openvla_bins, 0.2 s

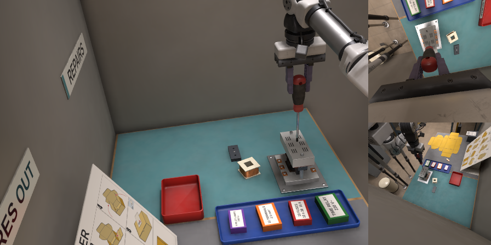R 289 -89 1016, 13 84 53, -99 13 4, 31. Base. Camera 785, -13 -84 -53

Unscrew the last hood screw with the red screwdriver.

129 132 123 138 190 168 50 128 128 128
